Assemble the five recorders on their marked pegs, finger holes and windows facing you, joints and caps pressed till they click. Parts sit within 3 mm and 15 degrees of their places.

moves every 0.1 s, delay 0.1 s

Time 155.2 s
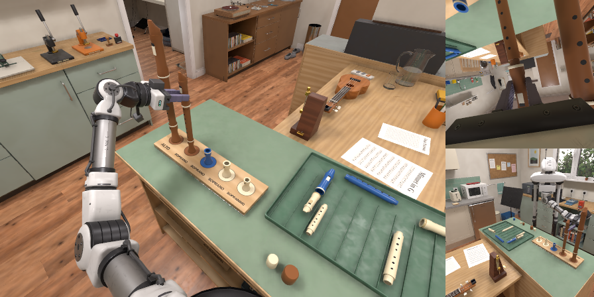C543 R470591412574533558438500579025e439614299

R499505500
R499509500
R500511501
R501510501499500501500
R501511501498500502500
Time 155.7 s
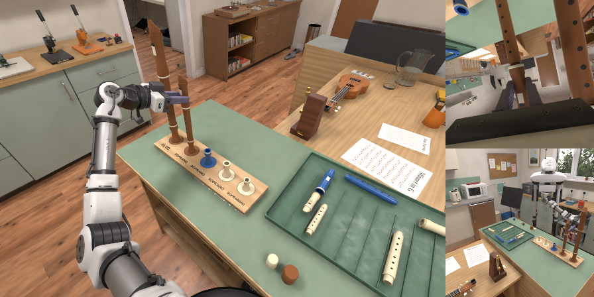C543 R469594412574533559438500579025e440616298

R501510502
R501509502498501502500
hold
hold
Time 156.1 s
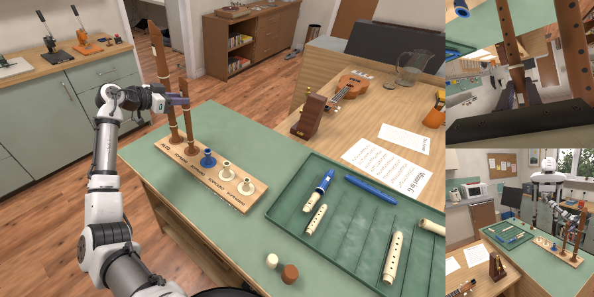C543 R470594412574534558439500579025e440615299

hold
R499505501499500501500
R499501500500500500515
R499501500
hold
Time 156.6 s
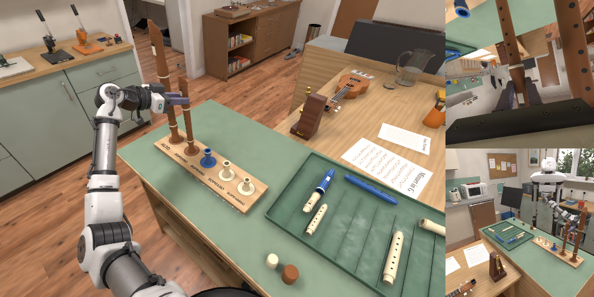C543 R469594412575533558439500579025e440616298

hold
hold
hold
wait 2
R493497495e495497495
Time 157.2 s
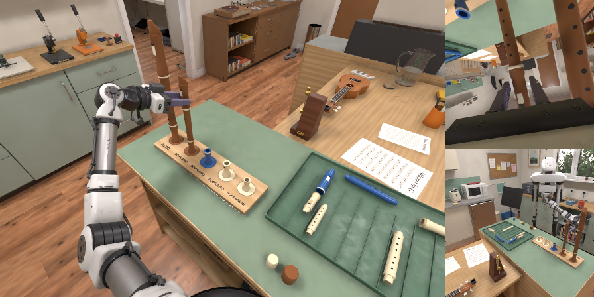C543 R469594412574534558439500579040e440616298

R486493489500500500495e491496491
R481488479498500499500
R483486470496499499500
R496486461493499499500
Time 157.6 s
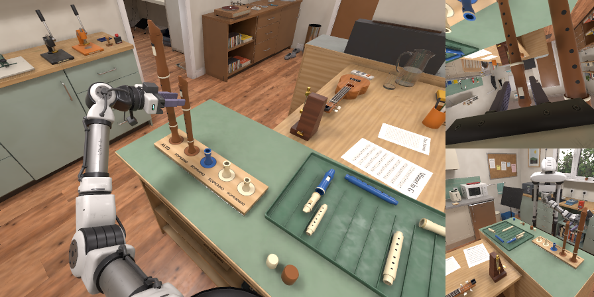C543 R463591405574534557438502579035e435615293

R513488456491499499500e489507476
R529492458489499499500
R538495461487498499500
R544499466485498498500
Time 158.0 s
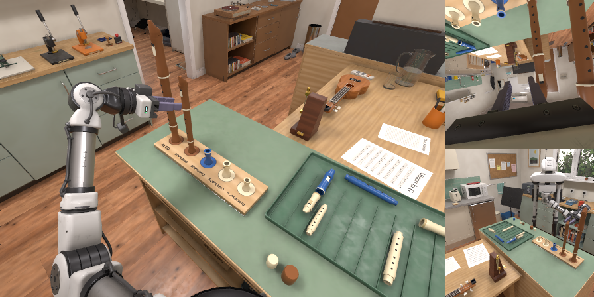C543 R470586388574541554436514576035e432619284

R546501471485497498500e498501496
R550505476484497499500e499497501
R551507480483496499500e500495506
R552509484483495499500e503493512
